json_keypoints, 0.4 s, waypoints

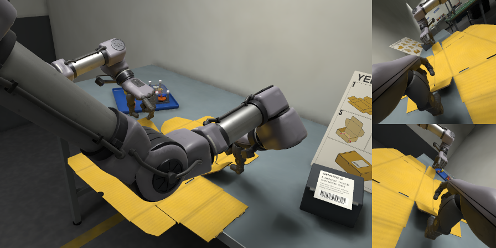R 586 -161 855, 4 24 -97, 14 96 25, 29, tips 15 16 108, 24 77 110, 5 44 74, -11 40 66, -27 38 60. L 576 178 854, 5 -24 -97, -19 95 -24, 30, tips 15 -15 109, 24 -77 110, 5 -44 75, -11 -40 67, -27 -37 59. Base. Camera 35 -555 1317, 63 62 -47, 72 -70 4
{"right": {"points": [580.9, -190.1, 971.1, 582.2, -184.5, 848.8, 589.2, -137.4, 860.9], "thumb": [15.1, 16.0, 108.2], "index": [23.6, 76.6, 109.7], "middle": [5.0, 43.7, 74.3], "ring": [-11.3, 40.2, 66.1], "little": [-27.1, 37.8, 59.5]}, "left": {"points": [569.5, 206.5, 970.5, 570.7, 201.7, 848.1, 580.4, 154.2, 860.3], "thumb": [15.0, -15.2, 108.6], "index": [23.6, -76.8, 109.9], "middle": [5.0, -43.5, 74.6], "ring": [-11.3, -40.0, 66.5], "little": [-27.0, -37.2, 59.1]}, "base": [0.0, 0.0, 0.000]}

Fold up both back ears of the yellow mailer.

{"right": {"points": [573.7, -171.7, 945.4, 574.8, -163.4, 823.2, 581.9, -116.4, 836.4], "thumb": [14.9, 16.6, 108.9], "index": [23.2, 76.4, 109.5], "middle": [5.0, 43.7, 74.4], "ring": [-11.4, 40.4, 65.9], "little": [-27.1, 37.8, 59.6]}, "left": {"points": [562.4, 181.8, 946.3, 563.9, 180.5, 823.8, 573.7, 132.7, 834.6], "thumb": [15.7, -15.9, 108.5], "index": [23.5, -77.0, 110.0], "middle": [5.0, -43.5, 74.7], "ring": [-11.5, -39.9, 65.8], "little": [-27.2, -37.1, 59.2]}, "base": [-0.1, 0.0, 0.000]}
